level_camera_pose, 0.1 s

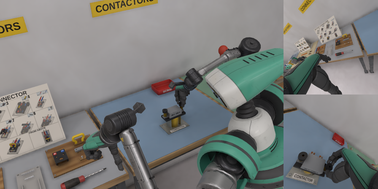R 132 774 1186, -1 100 0, -32 -1 95, 18, tips 15 30 124, 24 63 126, 6 63 125, -10 43 56, -22 41 51. L -165 595 627, 0 100 0, 81 0 -59, 96, tips 15 12 123, 23 -106 124, 6 -106 125, -10 -40 66, -21 -39 60. Base. Camera 896, -5 51 86, 100 9 0
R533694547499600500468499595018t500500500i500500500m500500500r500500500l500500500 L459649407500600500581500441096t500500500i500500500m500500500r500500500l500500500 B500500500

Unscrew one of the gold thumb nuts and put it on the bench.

R533694547499600501425499566003t500511497i499493498m500496498l501499500 Lr500500501l501500500
